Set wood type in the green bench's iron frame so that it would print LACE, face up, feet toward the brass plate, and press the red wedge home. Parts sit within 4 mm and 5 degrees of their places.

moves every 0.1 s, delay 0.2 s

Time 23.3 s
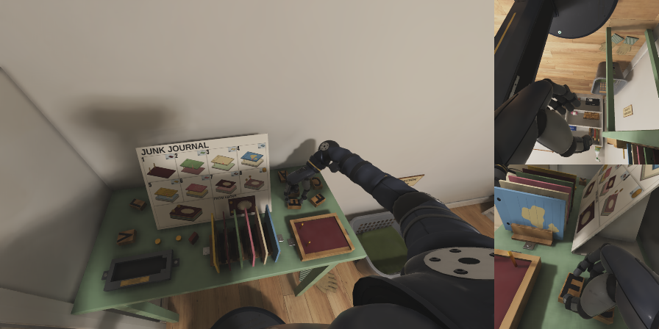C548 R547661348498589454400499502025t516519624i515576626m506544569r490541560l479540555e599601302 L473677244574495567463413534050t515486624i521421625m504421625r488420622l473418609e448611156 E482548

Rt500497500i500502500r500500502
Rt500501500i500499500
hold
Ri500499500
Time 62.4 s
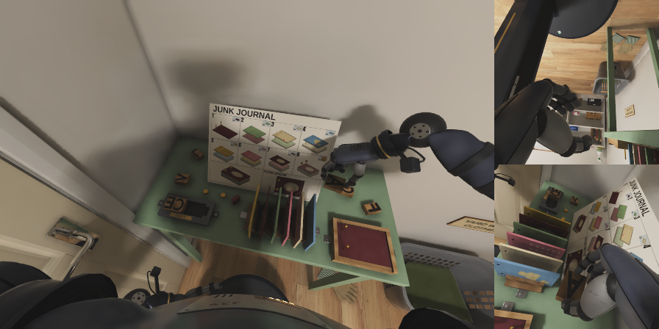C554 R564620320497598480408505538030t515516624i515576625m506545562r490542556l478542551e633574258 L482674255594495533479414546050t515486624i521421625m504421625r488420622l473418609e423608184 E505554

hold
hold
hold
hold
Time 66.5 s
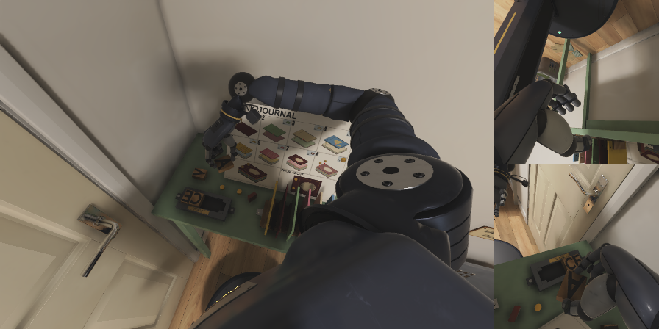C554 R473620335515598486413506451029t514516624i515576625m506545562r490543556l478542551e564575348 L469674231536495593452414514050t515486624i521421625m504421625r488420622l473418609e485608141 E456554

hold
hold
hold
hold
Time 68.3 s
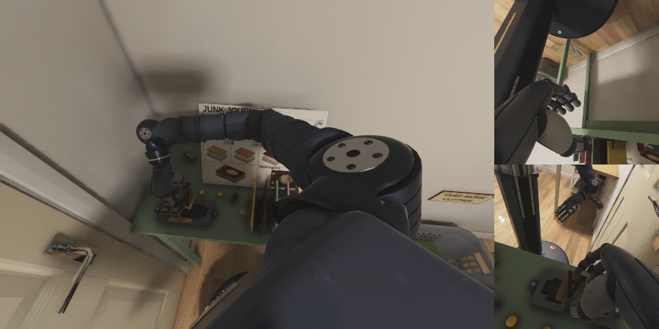C554 R452645317539592496486502401030t515516624i515576625m506545562r490543556l478542551e509592343 L470674229529495596451414510050t515486624i521421625m504421625r488420622l473418609e493608140 E451554

R499505499500499500500
hold
hold
R500506499503500501500
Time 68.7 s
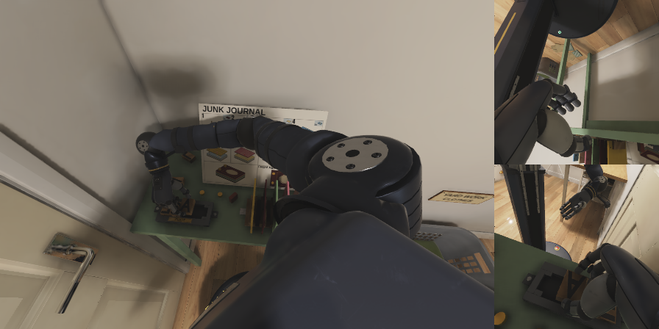C554 R451651316540591496489501401030t515516624i515576625m506545562r490543556l478542551e507593341 L470674229529495596451414510050t515486624i521421625m504421625r488420622l473418609e493608140 E451554

R499512499505499501500
R500512499504499500500
R500508499
R500505499501500500500
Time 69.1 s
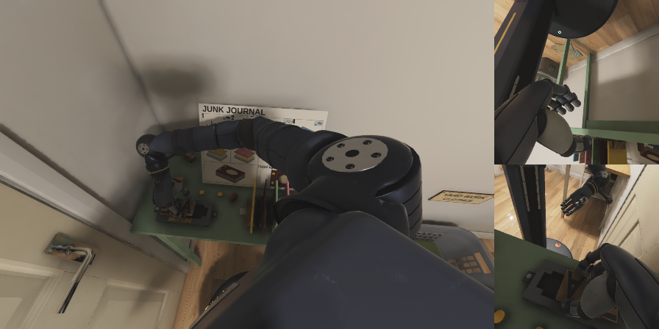C554 R450654316540592501490505401030t515516624i515576625m506545562r490543556l478542551e506594341 L469674229529495596451414510050t515486624i521421625m504421625r488420622l473418609e492608140 E451554

R500503499
R500501499499500500500
R500501499498500500500
R500502500496500500500
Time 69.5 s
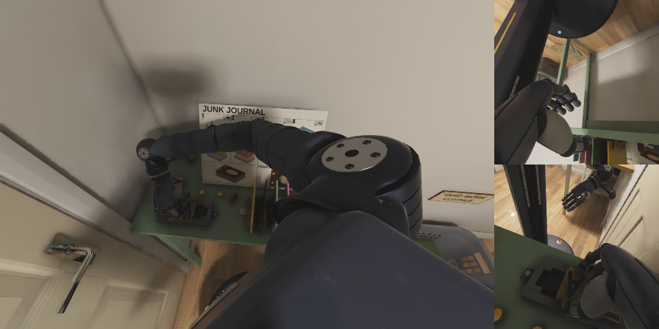C554 R450656315540592502490506401030t515516624i515576625m506545562r490543556l478542551e506595340 L469674229529495596451414510050t515486624i521421625m504421625r488420622l473418609e492608140 E451554

R500504501495500501500
R500505502496500501500
R500505501
R498503501
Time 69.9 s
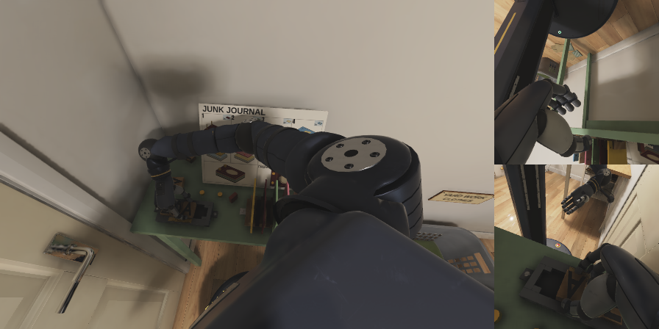C554 R450657315539592496490500400030t515516624i515576625m506545562r490543556l478542551e506596339 L470674229529495596451414510050t515486624i521421625m504421625r488420622l473418609e493608140 E451554

R496501500
R497501500
R498502500
hold
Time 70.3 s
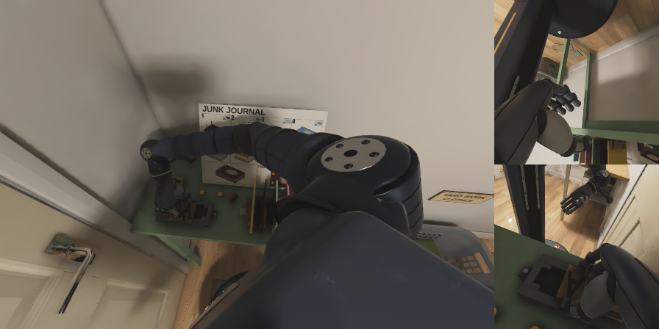C554 R449659315539592495490499400030t515516624i515576625m506545562r490543556l478542551e504596338 L470674229529495596451414510050t515486624i521421625m504421625r488420622l473418609e493608140 E451554

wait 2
R500501500t500509499i501491499
Rt499500500i500500501
Rt500498500i500501500
R500499500t500497500i500502500
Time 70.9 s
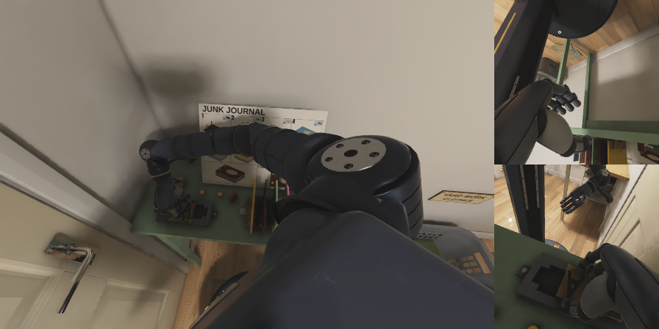C554 R449659316539592496490499400032t516514624i515578626m506545562r490543556l478542551e504596338 L469674229529495596451414510050t515486624i521421625m504421625r488420622l473418609e492608140 E451554

R500493501501502500500t500496500i500503499
R499486503503505500500t500493500i500508500m500499503r500499502l500499501
R498482507507511501500t500493500i500509500m500499507r500497503l501498505
R497481510511515502500m500498507r500498506l500499503
R496482515514520502500m500500506r500499504l501498504
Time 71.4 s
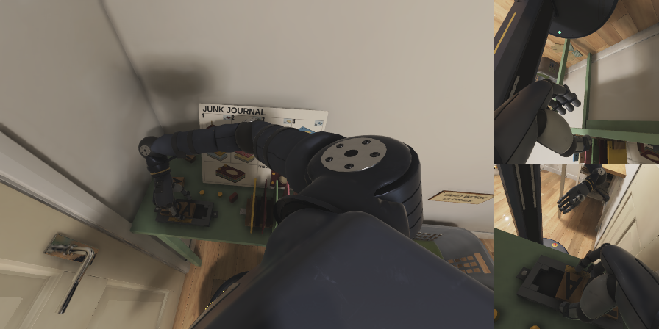C554 R449654317538592497482504402042t516508625i515585626m506544566r490542558l478541553e508594341 L470674229529495596451414510050t515486624i521421625m504421625r488420622l473418609e493608140 E451554

R494485518516524503500m500500505l501498503e521485516
R492488521517527505500r500500502
R491490523518528506500m500500503r500500502l500500502
R491492527519528507500r500500502
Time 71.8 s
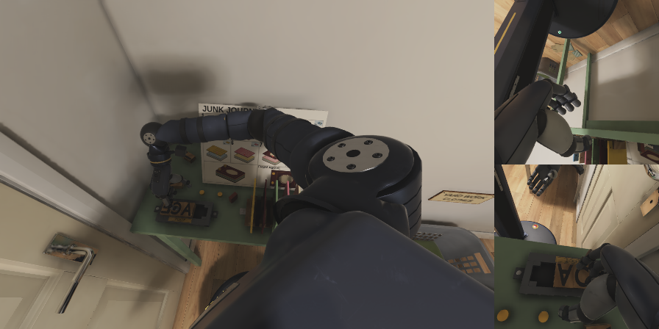C554 R446648325534594507450524417045t516505624i515588625m506543573r490540562l479538557e516588347 L470674229529495596451414510050t515486624i521421625m504421625r488420622l473418609e493608140 E451554

R491495530520527507500r500500502l500500501
R490498534520526507500r500500502l500500501
R489500537519526508500r500500502
R490502540519526509500
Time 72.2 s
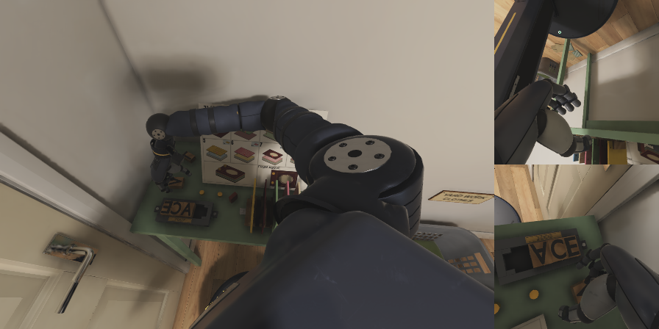C554 R442645338531593521420537452045t516505624i515588625m506543574r490540565l479538559e523585350 L469674229529495596451414510050t515486624i521421625m504421625r488420622l473418609e492608140 E451554

R493503540518527510500
R496502539515528511500
R498501537513528512500
R500502533511527512500
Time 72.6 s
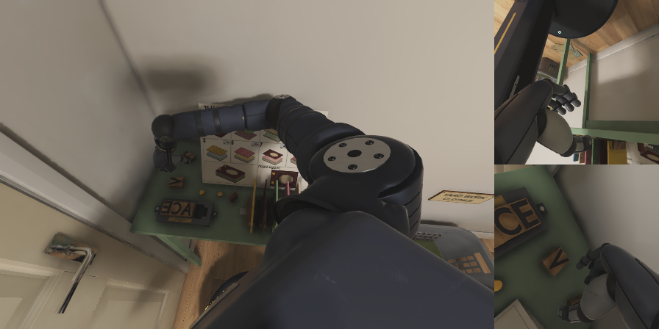C554 R438646355528591532405531497045t516505624i515588625m506543574r490540566l478539559e526585351 L470674229529495596451414510050t515486624i521421625m504421625r488420622l473418609e493608140 E451554

R500504528509525511500
R501506524507522510500
R501509520506519509500
R502512516505516507500
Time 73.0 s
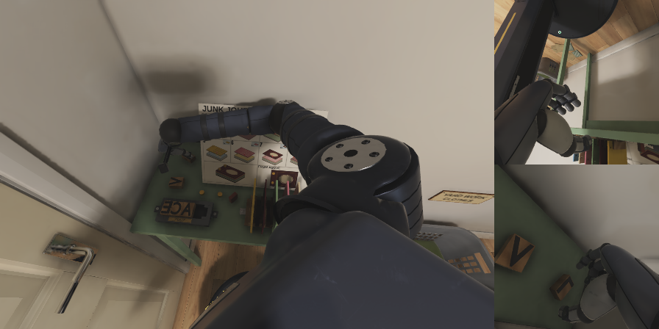C554 R438647368525591534407513535045t516505624i515588625m506543574r490540566l478539559e528589349 L469674229529495596451414510050t515486624i521421625m504421625r488420622l473418609e493608140 E451554

R502513512504512506500
R501509507502507503500e499503498
hold
hold
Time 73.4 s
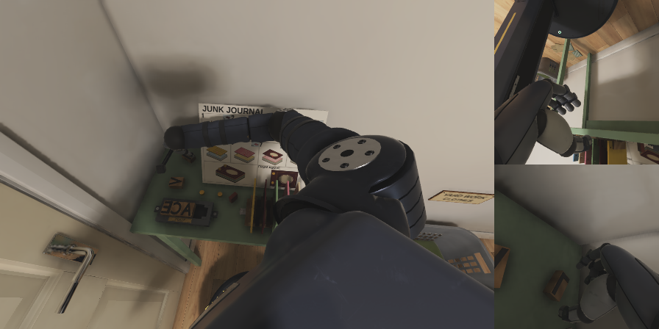C554 R439652373524591534415503552045t516505624i515588625m506543574r490540566l478539559e528593347 L469674229529495596451414510050t515486624i521421625m504421625r488420622l473418609e493608140 E451554

R501500499500500500500
R500500499
R500501501t499504500i500496500
R501506504501502501500t499503500i500497500
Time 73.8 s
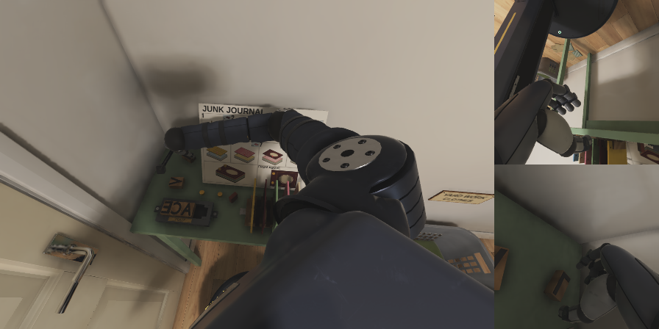C554 R439652373524591534415503552045t516505624i515588625m506543574r490540566l478539559e528593347 L470674229529495596451414510050t515486624i521421625m504421625r488420622l473418609e493608140 E451554

R503511507501504502500t500509500i500491500m500500498r500500498l501501499
R502514506501503502500t500501500i500499500m500501500r499500500l500500501
R500514503t500507500i500493500m500500499r500500499l500501500
R500513501500500501500t500498500i500503500m500500501r500500501l500500501
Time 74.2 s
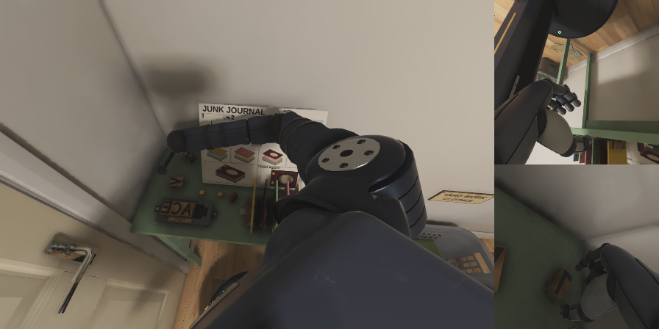C554 R439656376523591534417500556036t515511625i515581626m506543573r490540565l479539559e528594346 L469674229529495596451414510050t515486624i521421625m504421625r488420622l473418609e493608140 E451554

R500510500r500500501
R501505500
R500502500
R500500500
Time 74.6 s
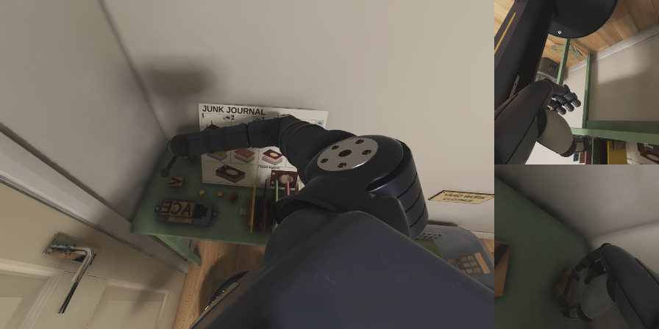C554 R439660376522591534417500556038t515510625i515583626m506543574r490540566l479539560e528596345 L470674229529495596451414510050t515486624i521421625m504421625r488420622l473418609e493608140 E451554

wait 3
Rt500505500i500495500
hold
hold
Rt500504500i500495500
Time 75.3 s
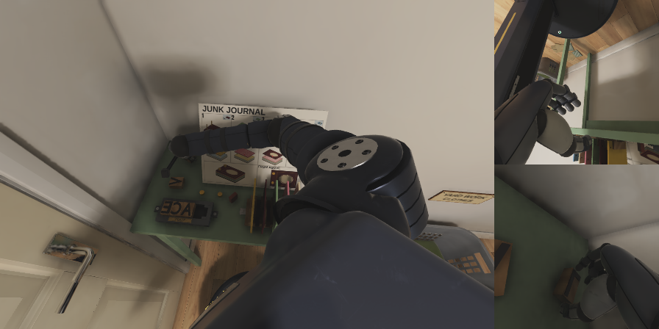C554 R439660376522591534417500556036t515512625i515581626m506543574r490540566l479539560e528596345 L469674229529495596451414510050t515486624i521421625m504421625r488420622l473418609e493608140 E451554

Ri500495500
Rt500499500i500499500
Rt501506499i501494499m500500499r500500499l500500499
Rt501513498i501488498m500500497r500500497l501500497
Rt501518497i502483497
Rm500500497r500500497
R500495500t501518497i502482497m500500497r500500497l501500497
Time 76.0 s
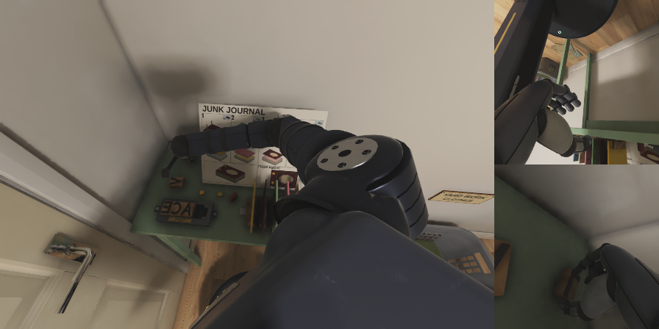C554 R439660376522591534417500556029t515516624i515577625m506543572r490540564l479539558e528596345 L469674229529495596451414510050t515486624i521421625m504421625r488420622l473418609e493608140 E451554

R500487500500499500500m500500497
R500477498499496499500m500500497r500500497
R499469495498491498500m500500497r500501497l500500498
R498467489497484497500
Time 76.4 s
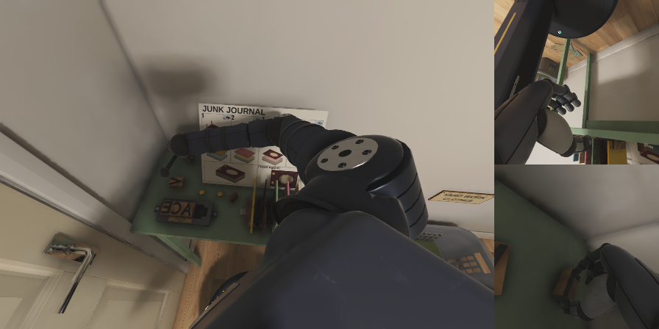C554 R439657376522591534416500554029t515516624i516576625m506544569r490540561l479539555e529594346 L470674229529495596451414510050t515486624i521421625m504421625r488420622l473418609e493608140 E451554

R498471482496477496500m500500497r500501497l500501498e511478512
R499480476496471495500
R499489472496468494500
R501496468496466494500m500501498r499501499l500501499
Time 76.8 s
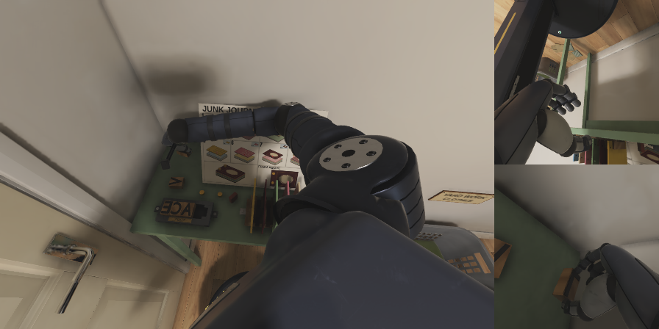C554 R438644370517592536405506530029t515516624i516576625m506544565r490541558l479540553e534586351 L469674229529495596451414510050t515486624i521421625m504421625r488420622l473418609e492608140 E451554

R504498465496466496500
R509500462496466497500
R512500460496466499500r500502499l500501499
R515500458497466500500
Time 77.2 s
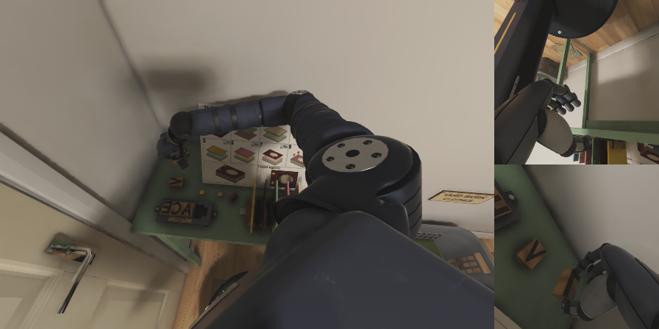C554 R439642356506593537403514481029t515516624i516576625m506545563r490542557l478541551e538582353 L470674229529495596451414510050t515486624i521421625m504421625r488420622l473418609e493608140 E451554

R518501458497467501500
R520503459497467502500
R521504461496466503500
R521505464496468503500e511496500
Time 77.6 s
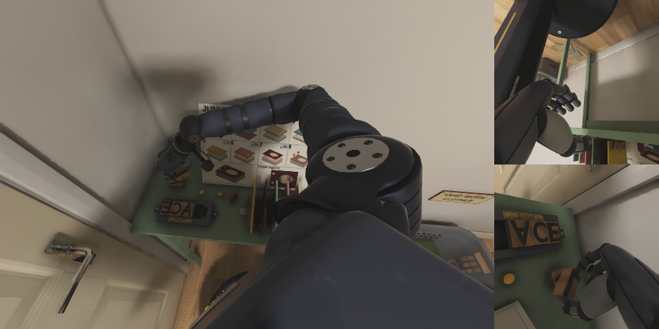C554 R445642338488594532424512436029t515516624i516576625m506545563r490543556l478542551e545579353 L469674229529495596451414510050t515486624i521421625m504421625r488420622l473418609e493608140 E451554

R521507468496470504500e510498499
R519509474497473505500
R517512479497477505500
R514514483497481504500
